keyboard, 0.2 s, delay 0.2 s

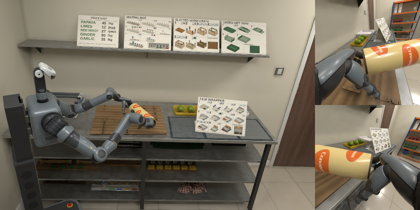R -28 969 1641, -12 85 52, 91 -12 41, 66, tips 17 -13 122, 28 96 126, 6 44 75, -13 40 67. L -180 968 1885, 38 85 -36, -79 9 -61, 72, tips 17 13 122, 29 -107 123, 6 -44 75, -13 -40 67. Base. Camera 1131, 2 43 90, 100 -6 0

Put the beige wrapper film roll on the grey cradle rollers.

R> x1 B 0 0 1.3
